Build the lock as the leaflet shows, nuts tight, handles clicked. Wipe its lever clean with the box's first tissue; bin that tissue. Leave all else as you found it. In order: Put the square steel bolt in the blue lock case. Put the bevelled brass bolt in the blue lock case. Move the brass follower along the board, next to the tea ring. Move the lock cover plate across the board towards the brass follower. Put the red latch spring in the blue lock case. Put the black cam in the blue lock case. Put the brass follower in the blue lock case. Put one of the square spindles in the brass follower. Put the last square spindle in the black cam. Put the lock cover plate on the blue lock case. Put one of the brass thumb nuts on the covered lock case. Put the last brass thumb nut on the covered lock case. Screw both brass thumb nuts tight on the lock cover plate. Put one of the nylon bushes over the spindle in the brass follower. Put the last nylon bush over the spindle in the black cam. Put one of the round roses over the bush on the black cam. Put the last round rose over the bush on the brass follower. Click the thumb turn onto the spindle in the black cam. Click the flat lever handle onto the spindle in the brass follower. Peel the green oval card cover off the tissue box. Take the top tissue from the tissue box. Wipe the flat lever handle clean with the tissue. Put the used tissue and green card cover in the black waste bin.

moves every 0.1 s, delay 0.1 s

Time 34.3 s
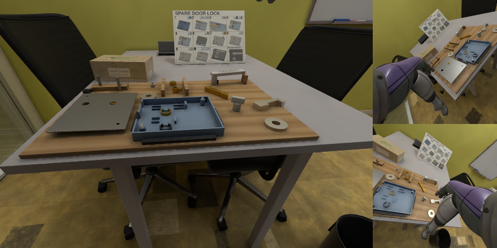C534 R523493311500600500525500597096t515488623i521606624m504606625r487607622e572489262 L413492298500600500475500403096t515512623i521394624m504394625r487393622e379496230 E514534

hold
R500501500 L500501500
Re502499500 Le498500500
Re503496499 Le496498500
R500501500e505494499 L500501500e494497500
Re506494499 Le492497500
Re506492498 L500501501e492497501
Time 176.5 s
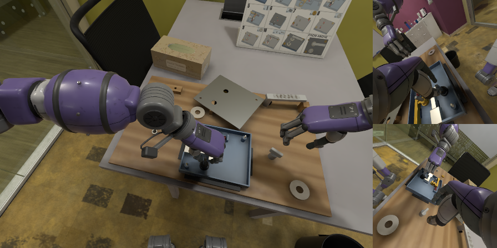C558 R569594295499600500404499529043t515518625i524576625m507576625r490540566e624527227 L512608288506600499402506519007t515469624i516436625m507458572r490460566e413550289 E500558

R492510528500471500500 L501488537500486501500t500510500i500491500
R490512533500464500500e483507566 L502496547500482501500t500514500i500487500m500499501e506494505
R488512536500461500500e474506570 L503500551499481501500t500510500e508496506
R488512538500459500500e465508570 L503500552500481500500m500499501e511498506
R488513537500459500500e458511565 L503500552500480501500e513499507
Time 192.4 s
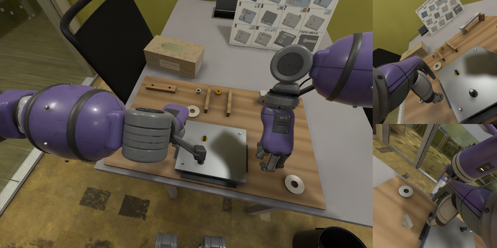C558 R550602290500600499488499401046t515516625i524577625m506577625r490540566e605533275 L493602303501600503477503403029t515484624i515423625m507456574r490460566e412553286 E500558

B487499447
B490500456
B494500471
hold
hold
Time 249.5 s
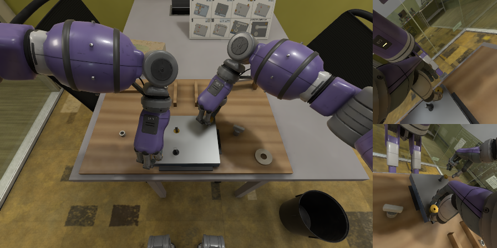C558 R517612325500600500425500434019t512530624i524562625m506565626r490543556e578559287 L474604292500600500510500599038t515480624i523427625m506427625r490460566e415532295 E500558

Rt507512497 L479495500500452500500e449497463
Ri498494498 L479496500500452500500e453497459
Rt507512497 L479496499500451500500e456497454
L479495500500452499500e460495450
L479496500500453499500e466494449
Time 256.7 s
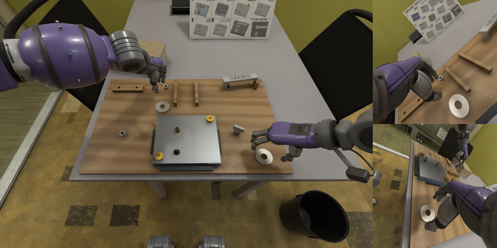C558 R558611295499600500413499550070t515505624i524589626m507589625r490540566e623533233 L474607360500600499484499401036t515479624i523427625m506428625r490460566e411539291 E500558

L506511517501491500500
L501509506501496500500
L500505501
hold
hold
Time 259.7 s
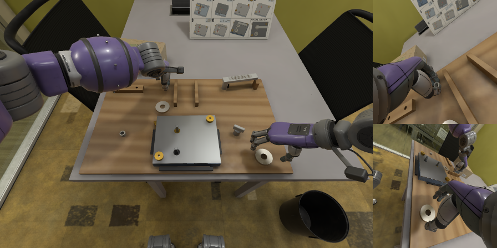C558 R558612295500600500413500550070t515505624i524589626m507589625r490540566e623534233 L477618368500600500500500400011t516467624i523440625m506442625r490460564e423547295 E500558

L500475499t500491498i499505498r500500497e494484502
L501468495499502500500r500500497
L504468484499507500500t500490497i499506498r500500497
L508475470500513500500t501489497m499505498r500499497
L510485458500517500500t501488496m499506497
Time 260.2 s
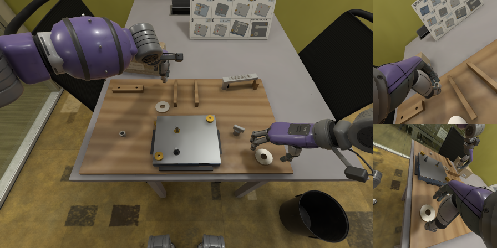C558 R558612295500600500413500550070t515505624i524589626m507589625r490540566e623534233 L478605365500600500495500400011t516467624i523441625m507442625r490460560e418539295 E500558

L511495450499521500500t501487496i499507498r500499498e474493487
L512499448499522500500r500499498e478494488
L513499448499522500500e481497488
L513500448499522500500e484499489
L512501449500522500500e486498490
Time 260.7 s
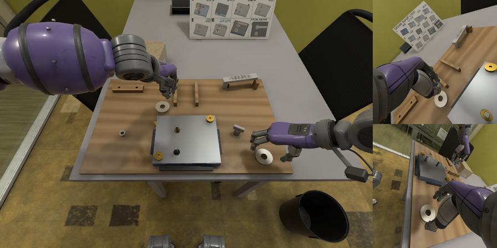C558 R558612295499600500413500550070t515505624i524589626m507589625r490540566e623534233 L484600339500600500459500409010t516466624i524441625m506443625r490458556e405536288 E500558

L511501451500521500500e489497492
L510501459499518500500
L507506473499512500500
L503510488499505499500
L501507496
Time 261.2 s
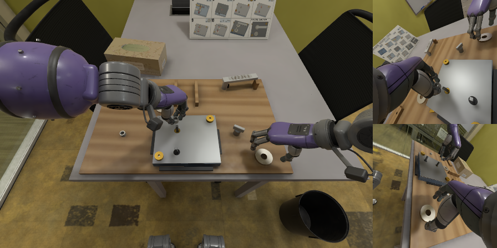C558 R558612295499600500413500550070t515505624i524589626m507589625r490540566e623534233 L490601316500600501431501428010t516466624i524441625m506443625r490458556e400536284 E500558

hold
hold
hold
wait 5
L500502500
L500503499500500499500
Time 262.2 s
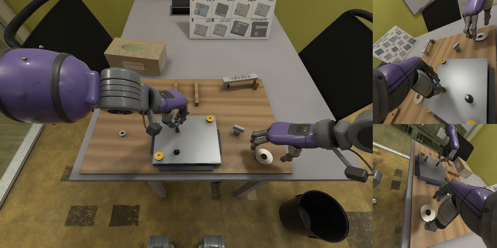C558 R558612295500600500413500550070t515505624i524589626m507589625r490540566e623534233 L490603315501600500430501429010t516466624i524441625m506443625r490458556e400537284 E500558

hold
L500502499501500499500
L500502500
L500502501t500488496m500505498r500499500
L500502501
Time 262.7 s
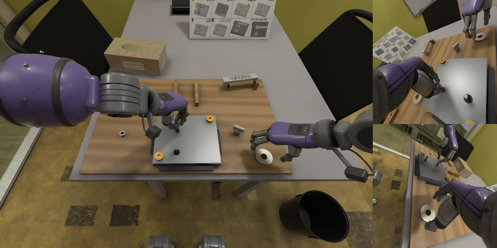C558 R558612295500600500413500550070t515505624i524589626m507589625r490540566e623534233 L490604315502600501430502429010t516466624i524441625m506443625r490458556e400538283 E500558

L500502501
L500501500
L500501499
hold
hold
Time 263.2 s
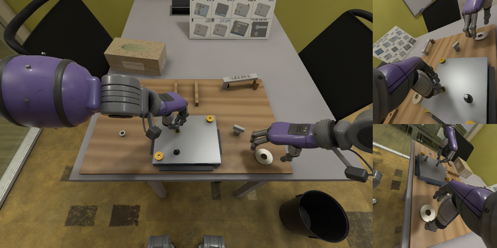C558 R558612295500600500413500550070t515505624i524589626m507589625r490540566e623534233 L490605315502600501430502429010t515466624i524441625m506442625r490457556e400539283 E500558

hold
L500505500
L500510500
L500513500
L499513501
L499511500
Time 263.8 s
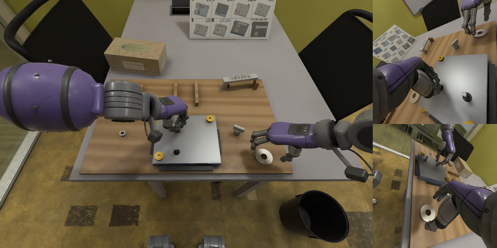C558 R558612295500600500413500550070t515505624i524589626m507589625r490540566e623534233 L490610315502600501430502429010t515466624i524441625m506442625r490457556e400541283 E500558

L500508500
L500505500
hold
hold
hold
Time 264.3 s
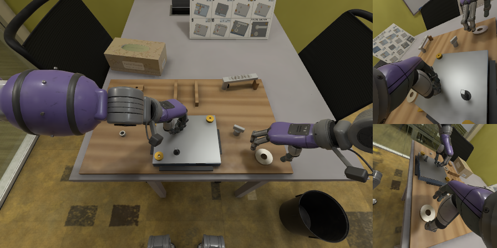C558 R558612295500600500413500550070t515505624i524589626m507589625r490540566e623534233 L490613315502600501430502429010t515466624i524441625m506442625r490457556e401543283 E500558

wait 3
Lt500494499i499504499m500503499
Lt499500500i500501500m500501500
Lt500501500i500499500m500499500
Lt500501500i500498500m500498500
Lt500502500i500498500m500498500
Lt500503500i500497500m500497500
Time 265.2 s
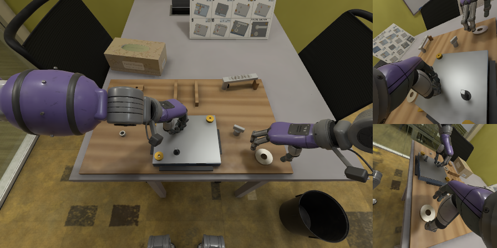C558 R558612295500600500413500550070t515505624i524589626m507589625r490540566e623534233 L490613315502600501430502429013t515468624i524439626m506440626r490457556e401543283 E500558

Lt500508500i500494500m500491500r500501504
Lt500509500m500493500r500502506
Lt500508500r500503507
Lt500506500r500501505
L500496500r500500504
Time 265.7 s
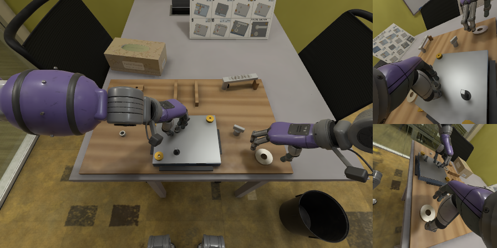C558 R558612295500600500413500550070t515505624i524589626m507589625r490540566e623534233 L490613315502600501430502429029t515476624i524433626m506432626r490459562e401543283 E500558

L500490500
L495482501500503500500t500497501
L487475500500509500500t500495501e486472494
L480479499500515500500t500500501i500495500m500496500e483464491
L474489500499520501500t500502500
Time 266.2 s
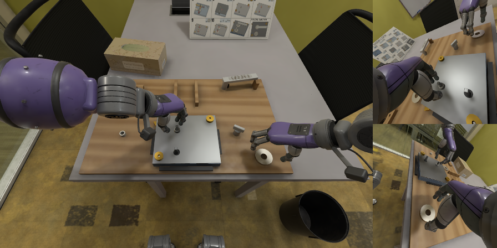C558 R558612295500600500413500550070t515505624i524589626m507589625r490540566e623534233 L487605315502600501425502434030t515477625i524432626m506432626r490459566e397537281 E500558

L471497500499521501500
L471499501500521500500i500499500
L470500501500521500500
L470500501500522501500e487509484
L471500500500522501500e487519483
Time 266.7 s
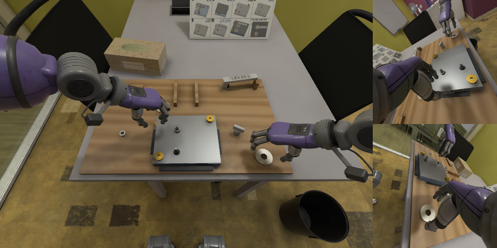C558 R558612295499600500413500550070t515505624i524589626m507589625r490540566e623534233 L472603315501600500406501466036t515478625i524427626m506428626r490459566e390524274 E500558

L469501498500523500500e491518486
L461501499500530501500
L455502499500534501500
L464509500500528500500
L475518500500519500500
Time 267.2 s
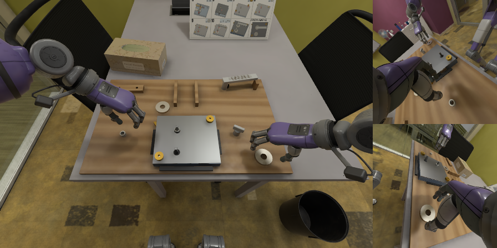C558 R558612295500600500413500550070t515505624i524589626m507589625r490540566e623534233 L452603315500600500401500516036t515478625i524427626m506428626r490459566e385532268 E500558

L488520500500510501500
L496516500
L500509500
hold
hold
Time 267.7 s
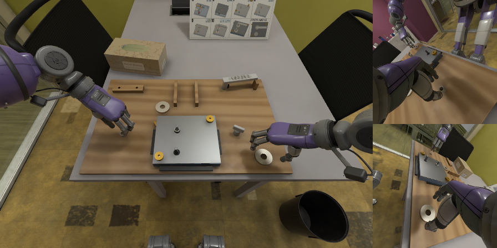C558 R558612295500600500413500550070t515505624i524589626m507589625r490540566e623534233 L445611315500600500406500534036t515478625i524427626m506428626r490459566e386536269 E500558

L500500500
hold
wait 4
L500504500
L500508500
L500512500
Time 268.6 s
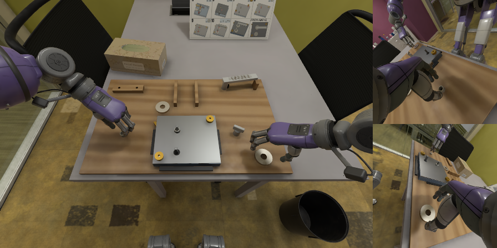C558 R558612295500600500413500550070t515505624i524589626m507589625r490540566e623534233 L445612315500600500406500534036t515478625i524427626m506428626r490459566e387536269 E500558

L499515500t500496500i500504500m500504500e503503504
L499514500t500494500i500506500m500506500
L500509501t500494500i500506500m500506500
L501504500t500495500i500506500m500506500
Lt500495500i500506500m500506500
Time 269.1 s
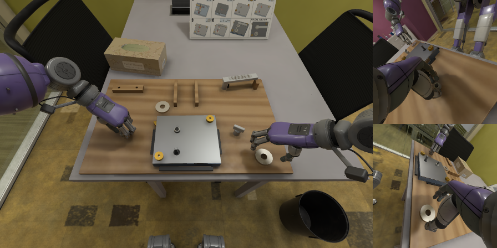C558 R558612295500600500413500550070t515505624i524589626m507589625r490540566e623534233 L445618315500600500406500534024t515473625i524434626m506434626r490459566e388538271 E500558

L500500500t500495500i500506500m500506500
Lt500495500i500506500m500506500
Lt500495500i500506500m500506500
Lt500498499i500503499m500502499
Lt500493498i499503499m500503498
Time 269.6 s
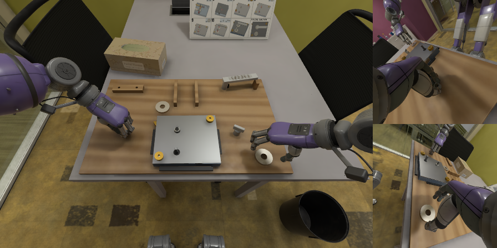C558 R558612295500600500413500550070t515505624i524589626m507589625r490540566e623534233 L445618315500600500406500534012t515468625i524441626m506442627r490459566e388538271 E500558

Lt501487496i498505498m500505497r500500497
Lt502483495i498507498m500507497
Lt502485495i499508497r500500497
Lr500500497
L500495500t501486495i498508497
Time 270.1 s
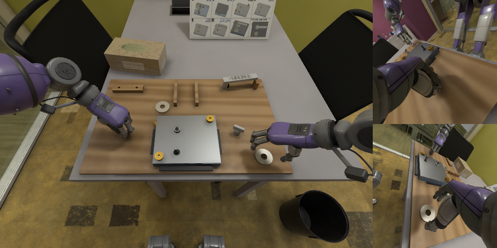C558 R558612295500600500413500550070t515505624i524589626m507589625r490540566e623534233 L445618315500600500406500534009t515466624i524441626m506442626r490459562e388538271 E500558

L500488500r500500497
L500477500
L503468499r500499497
L512468495499498500500
L523472491499495500500
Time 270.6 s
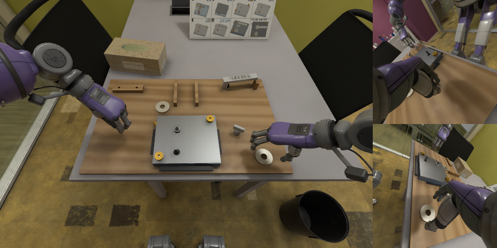C558 R558612295500600500413500550070t515505624i524589626m507589625r490540566e623534233 L446607314500600500406500534009t515466624i524441626m506442625r490459558e386535269 E500558

L535484486500492500500r500499498e499490500
L543494483500490500500e504492507
L547498482500490500500
L547499481500490500500
L546498481500489499500
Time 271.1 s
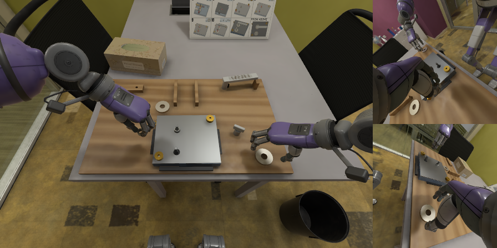C558 R558611295500600500413500550070t515505624i524589626m507589625r490540566e623533233 L467601306499600500402499518009t515466624i524441626m506442625r490458556e387530271 E500558

L546499481500489499500
L542500483500490499500e520495521
L534501486500492499500
L521505491500495500500
L510509495
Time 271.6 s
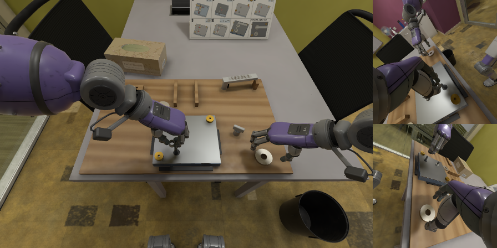C558 R558612295500600500413500550070t515505624i524589626m507589625r490540566e623534233 L489601297500600500400500501009t515466624i524441626m506442625r490457556e396529281 E500558

L502506499
L500502500
hold
hold
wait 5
L498501500499499498500
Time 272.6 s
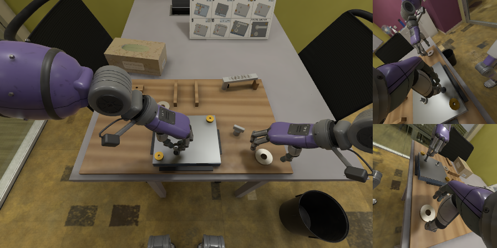C558 R558612295500600500413500550070t515505624i524589626m507589625r490540566e623534233 L490603296500600500400500500009t515466624i524441626m506442625r490457556e398531283 E500558

L497502501498499496500
hold
hold
L500500500
hold
hold
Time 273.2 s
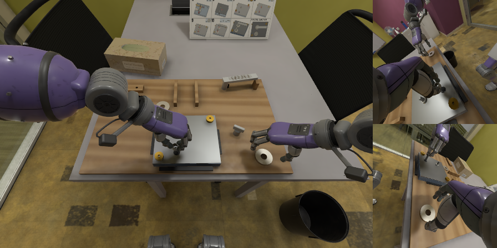C558 R558612295500600500413500550070t515505624i524589626m507589625r490540566e623534233 L490604296503600498400503499009t515466624i524441626m506442625r490457556e397532282 E500558

hold
hold
Lt502487496r500499500
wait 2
L500502500
L501503500
L501504500
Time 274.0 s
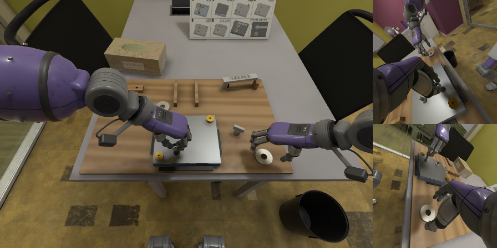C558 R558612295500600500413500550070t515505624i524589626m507589625r490540566e623534233 L490604296503600498400503499009t515466624i524441626m506443625r490457556e397532282 E500558

L500504500
hold
hold
hold
L500505500
